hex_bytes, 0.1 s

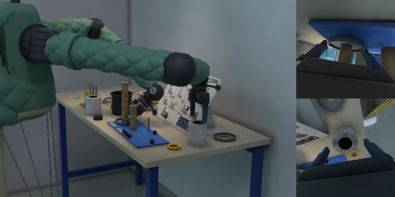R 225 572 1953, 0 100 0, 35 0 -94, 108. L -114 671 2239, -73 68 -6, 9 0 -100, 110. Base. Camera 697, 0 24 97, 100 0 0

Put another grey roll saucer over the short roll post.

80080080080080080004C800800800800800800000800800800
